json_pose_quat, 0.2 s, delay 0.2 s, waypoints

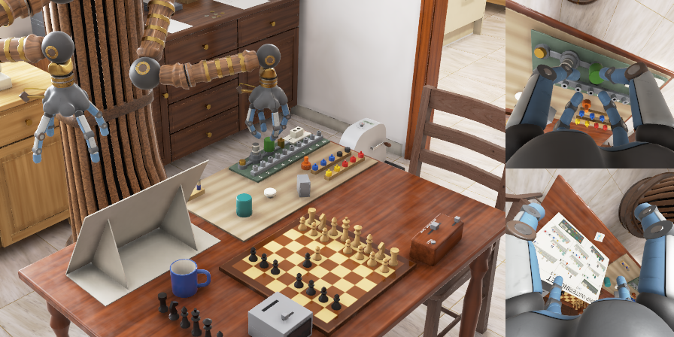R 450 -498 1089, 0 0 -100, 0 100 0, 195, tips 0 -110 179, 109 0 179, 0 109 179, -109 0 179. L 495 254 865, 0 0 -100, -91 41 -1, 55, tips 0 38 179, 37 -2 178, -2 -36 178, -37 2 178. Base. Camera 2088 -1454 2042, -61 62 -49, 72 70 -1
{"right": {"position": [0.450, -0.498, 1.089], "rotation": [0.001, 0.000, -1.000, -0.001], "gripper": 0.195, "thumb": [0.000, -0.110, 0.179], "index": [0.109, 0.000, 0.179], "middle": [0.000, 0.109, 0.179], "ring": [-0.109, 0.000, 0.179]}, "left": {"position": [0.495, 0.254, 0.865], "rotation": [0.001, -0.542, 0.840, -0.003], "gripper": 0.055, "thumb": [0.000, 0.038, 0.179], "index": [0.037, -0.002, 0.178], "middle": [-0.002, -0.036, 0.178], "ring": [-0.037, 0.002, 0.178]}, "base": [0.000, 0.000, 0.000]}

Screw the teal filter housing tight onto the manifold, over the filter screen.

{"right": {"position": [0.450, -0.499, 1.089]}, "left": {"position": [0.542, 0.175, 0.873], "rotation": [-0.001, -0.691, 0.722, 0.002], "gripper": 0.074, "thumb": [0.000, 0.047, 0.179], "index": [0.047, -0.001, 0.179], "middle": [-0.001, -0.047, 0.179], "ring": [-0.047, 0.001, 0.179]}, "base": [0.000, -0.001, 0.000]}
